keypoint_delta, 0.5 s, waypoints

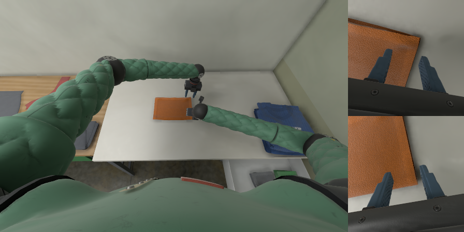R 120 794 506, -10 86 50, 99 12 -2, 46. L 113 794 659, -13 99 -9, 99 13 -1, 47. Base. Head 0 58. Camera 1674, 0 85 52, 100 0 0

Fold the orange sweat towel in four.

R499502498498499501498499503 L502501498501501502501501501 B500500500 E500500
